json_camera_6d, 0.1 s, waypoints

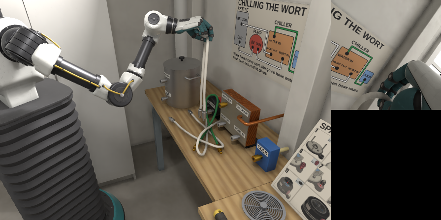R 168 -284 941, 71 61 36, 70 -57 -43, 0, tips 16 42 123, 24 56 125, 6 56 125, -10 43 56, -22 42 51. Base. Camera 726, -5 -86 -51
{"arm": {"position": [0.168, -0.284, 0.941], "rotation": [0.056, -0.556, 0.829, 0.703, -0.568, -0.428], "gripper": 0.000, "thumb": [0.016, 0.042, 0.123], "index": [0.024, 0.056, 0.125], "middle": [0.006, 0.056, 0.125], "ring": [-0.010, 0.043, 0.056], "little": [-0.022, 0.042, 0.051]}, "base": [0.000, 0.000, 0.000]}

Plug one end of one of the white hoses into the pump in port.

{"arm": {"position": [0.168, -0.284, 0.941], "rotation": [0.056, -0.555, 0.830, 0.703, -0.569, -0.428], "gripper": 0.000, "thumb": [0.020, 0.074, 0.106], "index": [0.020, 0.039, 0.118], "middle": [0.005, 0.038, 0.115], "ring": [-0.010, 0.043, 0.056], "little": [-0.021, 0.041, 0.052]}, "base": [0.000, 0.000, 0.000]}
